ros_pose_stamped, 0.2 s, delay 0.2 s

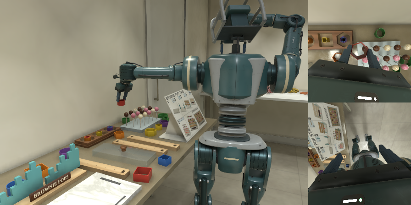R 288 2 502, 0 0 -100, 0 -100 0, 110. L 243 700 218, 18 33 -93, 89 -45 1, 46. Base. Camera -1171 66 527, 94 27 -21, 27 -96 -2
right_pose: {position: {x: 0.2882, y: 0.0024, z: 0.5015}, orientation: {x: -1.000, y: 0.000, z: 0.000, w: 0.000}}
right_gripper: {position: 0.1100}
left_pose: {position: {x: 0.2428, y: 0.7005, z: 0.2180}, orientation: {x: -0.835, y: -0.516, z: -0.166, w: 0.098}}
left_gripper: {position: 0.0462}
base: {forward: 0.0000, left: 0.0000, turn_left: 0.000}

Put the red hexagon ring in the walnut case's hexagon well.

right_pose: {position: {x: 0.2884, y: 0.0023, z: 0.5013}, orientation: {x: -1.000, y: 0.000, z: 0.000, w: 0.000}}
left_pose: {position: {x: 0.1867, y: 0.7546, z: 0.1658}, orientation: {x: -0.778, y: -0.598, z: -0.154, w: 0.116}}
left_gripper: {position: 0.0424}
base: {forward: -0.0001, left: 0.0000, turn_left: 0.000}
